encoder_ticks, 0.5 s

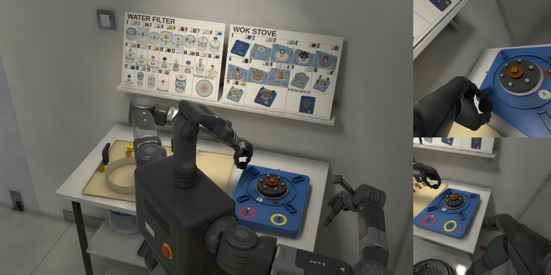R joints 81 52 -76 97 -76 60 -163, 478 -136 200, -35 36 -87, 83 55 -11, 96, tips 15 -12 123, 21 106 124, 4 106 125, -13 107 122, -28 104 102. L joints 93 71 -101 118 53 -60 62, 469 308 137, 0 0 -100, -100 -5 0, 15, tips 15 -26 124, 16 -67 125, 7 -45 63, -11 -42 56, -22 -41 51. Torso joints 302. Base. Camera -543 -887 1309, 48 68 -56, 82 -57 0
2969,2637,1181,3147,1183,2730,193,96,15,-12,123,21,106,124,4,106,125,-13,107,122,-28,104,102,3107,2850,901,3390,2655,1366,2750,15,15,-26,124,16,-67,125,7,-45,63,-11,-42,56,-22,-41,51,302,0,0,2048

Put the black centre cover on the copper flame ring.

2969,2638,1181,3148,1183,2729,193,96,15,-12,123,21,106,124,4,106,125,-13,107,122,-28,104,102,3118,2656,898,3288,2678,1378,2747,0,16,-39,121,17,-54,122,7,-45,63,-11,-42,56,-21,-41,52,302,0,0,2048
